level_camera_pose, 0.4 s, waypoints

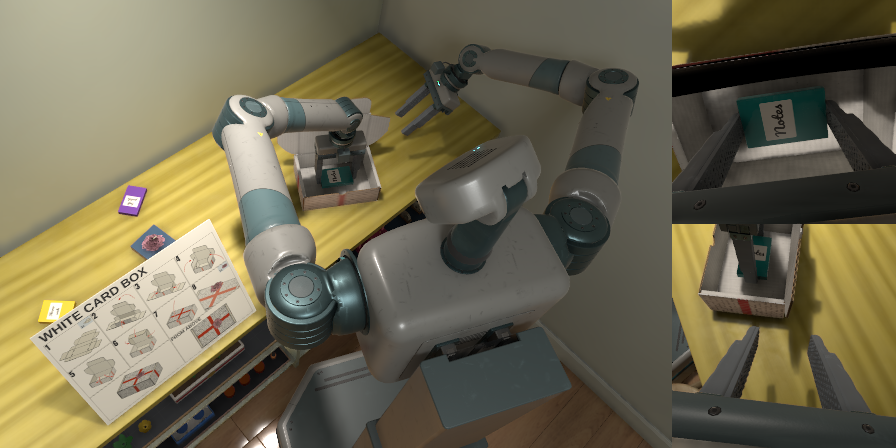R 292 1205 1031, -56 82 -13, -19 3 98, 56. L 112 1324 919, 0 100 -1, 98 0 22, 91. Base. Camera 1367, 7 86 50, 100 -8 0
R573801508444582487481503598056 L528831480500600499598500522091 B500500500

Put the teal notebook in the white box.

L528837480500600500598500522104
